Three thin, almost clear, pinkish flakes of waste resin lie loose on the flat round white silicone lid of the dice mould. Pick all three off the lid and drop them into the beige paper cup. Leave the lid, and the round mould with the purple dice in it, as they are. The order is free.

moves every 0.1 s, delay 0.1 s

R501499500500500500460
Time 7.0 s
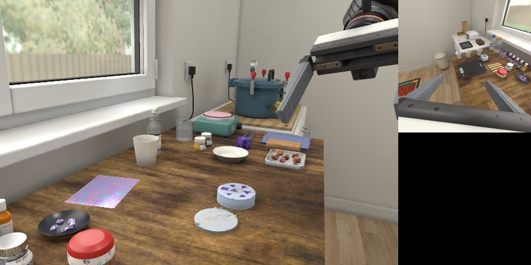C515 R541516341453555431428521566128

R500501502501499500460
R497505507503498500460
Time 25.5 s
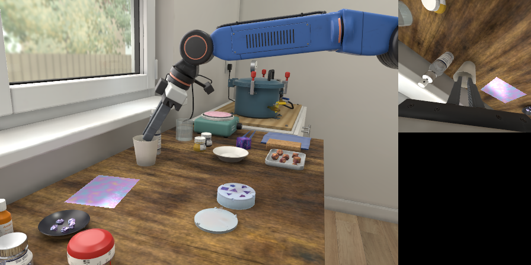C515 R463559454452588508517518403017

hold
hold
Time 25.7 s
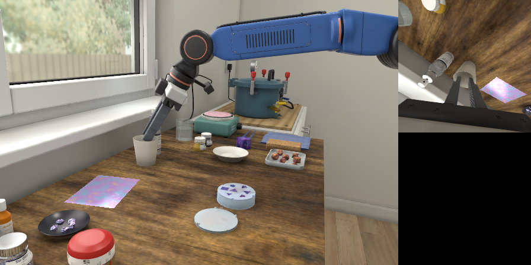C515 R463559454452588508517518403023

hold
hold
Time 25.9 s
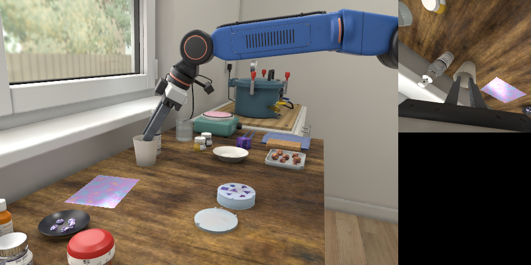C515 R463559454452588508517518403023

R502492499500500500490
R504486496
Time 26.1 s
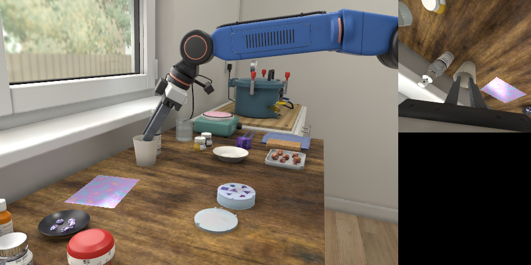C515 R463559454452588508517518403023

R511482485501497499500
R518483472502495496500
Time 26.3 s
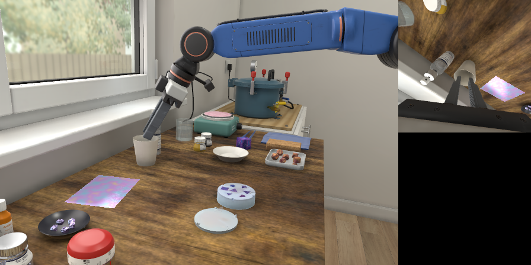C515 R463556453452588508517518403022

R523489463504491493500
R526498458504488490500
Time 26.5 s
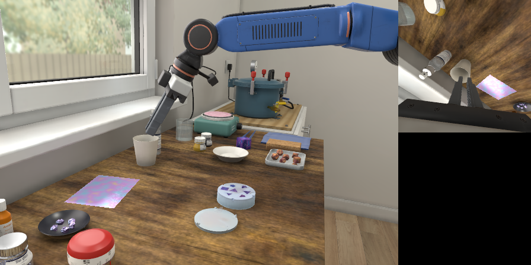C515 R467552447454589507521519404013

R529502455504487489500
R529505455504486489500
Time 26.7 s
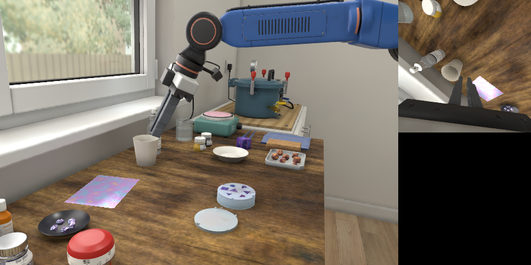C515 R472552438460591506531520407013

R528507456503486489500
R527508456502486489500
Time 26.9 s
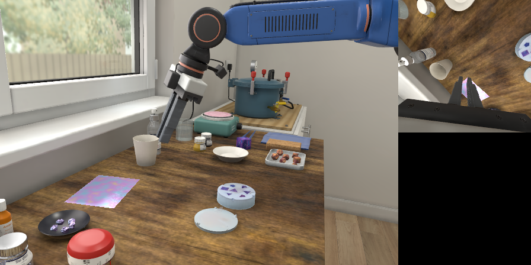C515 R478553428467594506542520411013

R528508456501485489500
R528509455501485489500
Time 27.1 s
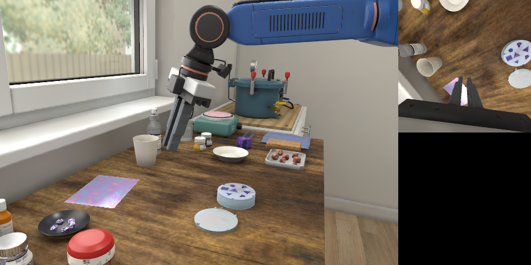C515 R484555419474596504552518417013

R527509455501485490500
R527509455500485490500
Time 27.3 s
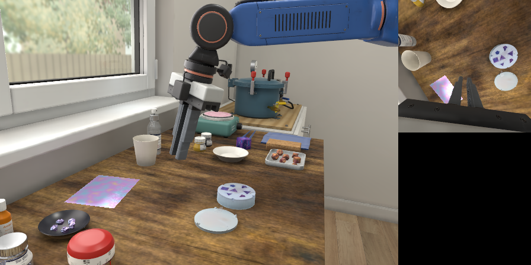C515 R489557409481598503563514423013

R527509456499485489500
R526510456499486490500
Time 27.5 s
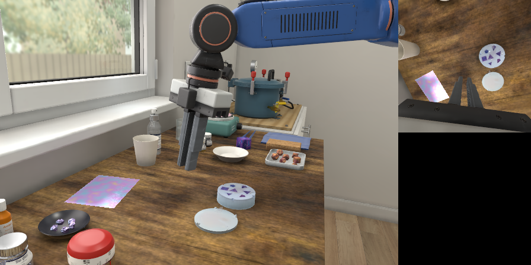C515 R495560399488599502572510431013

R524513460499490493500
R521515466499494496500
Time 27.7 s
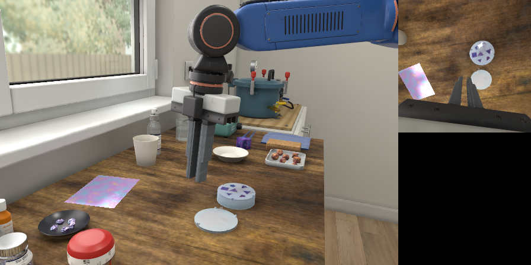C515 R500562390495600500579504439013

R514514478
R507511489
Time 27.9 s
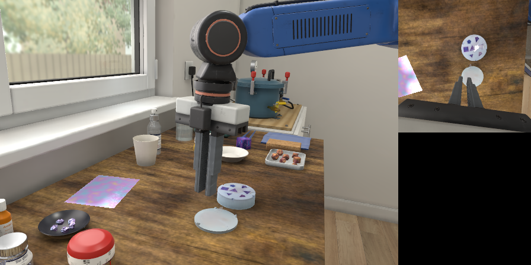C515 R505566382498600500582501443013

R503508497500500499500
R501504499
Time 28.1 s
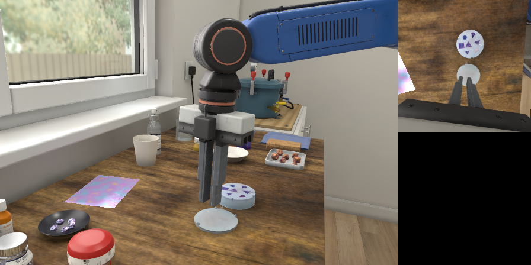C515 R506568379499600499583501444013

R501501500
R501500500
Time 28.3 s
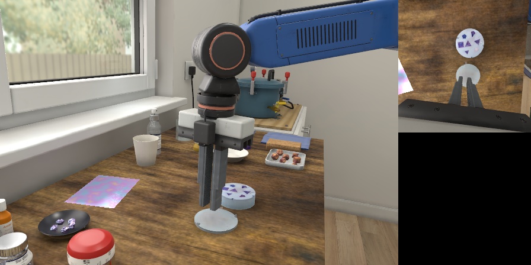C515 R506570379499600500583500444013

hold
hold
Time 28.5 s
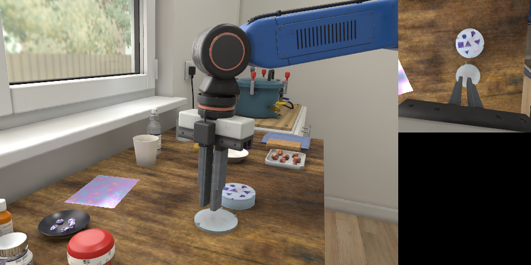C515 R506570379499600500583500444013

hold
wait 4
R504502505
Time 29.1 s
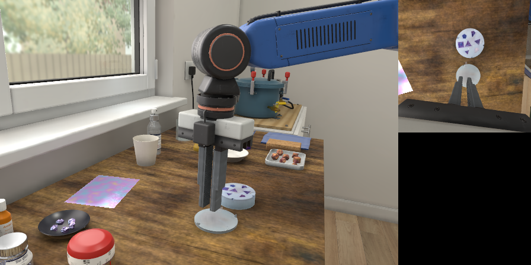C515 R506570379499600500583500444013

R507505510
R509508512
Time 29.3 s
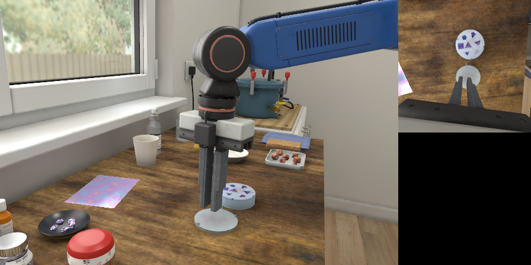C515 R507571381499600500583500444013

R509511511
R506511507
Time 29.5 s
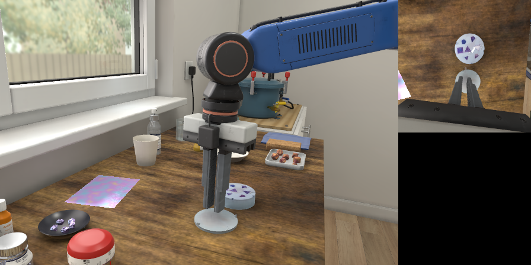C515 R509573384499600499583500444013

R503507502
R501503500
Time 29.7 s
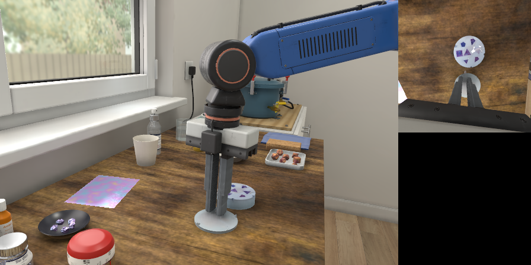C515 R510576385499600499583500444013

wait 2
R501500499
R501501499
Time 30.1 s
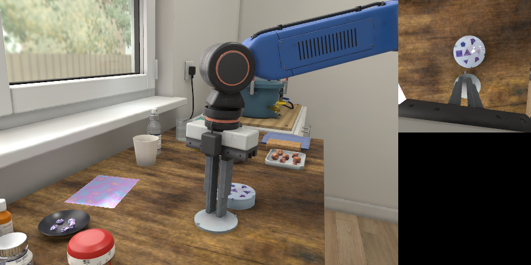C515 R510576385500600499583500444013

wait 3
R501500500499500501497
hold
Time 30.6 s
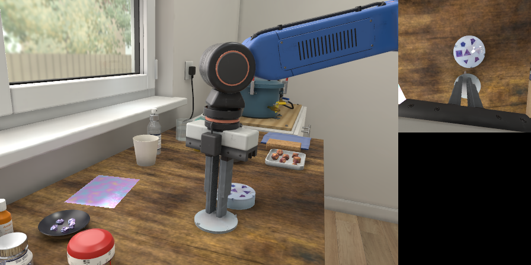C515 R510576385500600500583500444013

hold
hold
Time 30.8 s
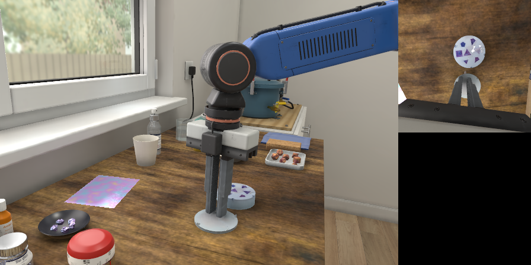C515 R510576385499600499583500444011

hold
R501498500
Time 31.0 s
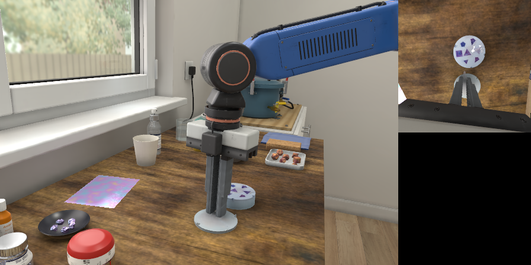C515 R510576385499600499583500444011

R501495500
R501491499
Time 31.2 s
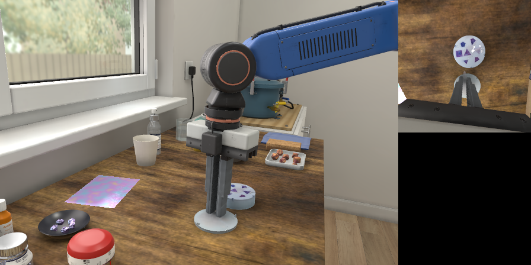C515 R510576385499600499583500444011

R501488499
R501489500
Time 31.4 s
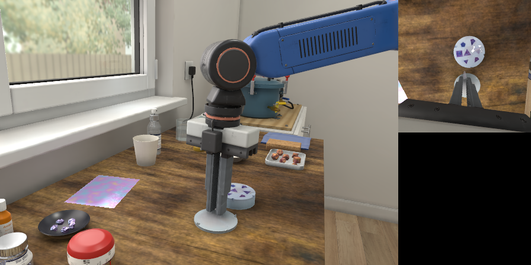C515 R510575385499600499583500444011

R501492500
hold
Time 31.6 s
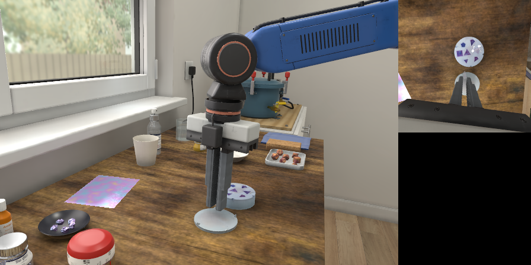C515 R509572385499600499583500444011

hold
hold
